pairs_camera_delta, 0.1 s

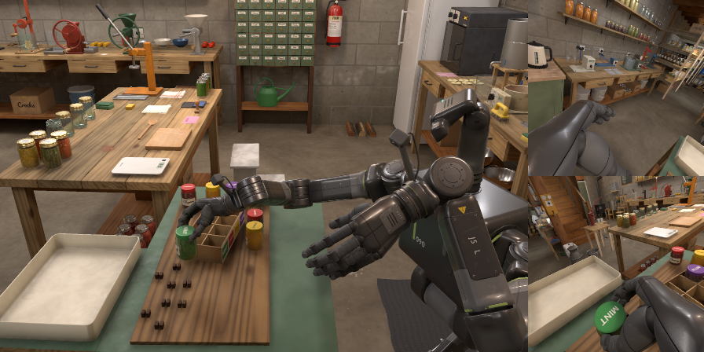R -210 152 1241, -60 80 -2, -52 -37 77, 48, tips 15 15 125, 24 77 125, 6 77 125, -10 42 56, -22 42 51. L 101 106 759, -73 38 57, 46 -34 82, 96, tips 15 12 123, 21 -106 124, 4 -106 125, -13 -107 122, -28 -104 102. Base. Camera 871, 0 -90 -43

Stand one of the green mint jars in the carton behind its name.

R: position x=-2 y=-29 z=+47 rotation rx=+0.0 ry=+1.4 rz=+0.6 grip=-15 thumb thumb_x=+4 thumb_y=+30 thumb_z=-7 index index_x=-2 index_y=-16 index_z=-3 middle middle_x=+0 middle_y=-15 middle_z=-4 ring ring_x=+0 ring_y=+0 ring_z=+0 little little_x=+0 little_y=+0 little_z=+0 | L: position x=+0 y=+0 z=+0 rotation rx=-0.1 ry=-0.1 rz=+0.1 | base forward=+0 left=+0 turn_left=+0.0
